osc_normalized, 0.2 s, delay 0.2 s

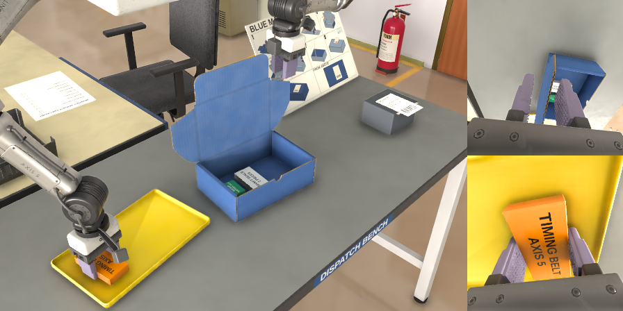R 387 -407 840, 0 0 -100, 27 -96 0, 54. L 289 207 1062, -2 1 -100, 100 -2 -2, 30. Base. Camera 1162 -639 1648, -65 50 -58, 62 78 -2

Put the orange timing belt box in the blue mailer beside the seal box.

[-0.003, 0.099, 0.111, -0.001, -0.003, -0.027, -0.12, 0.000, 0.000, 0.000, 0.000, 0.000, 0.000, 0.35, 0.000, 0.000, 0.000]
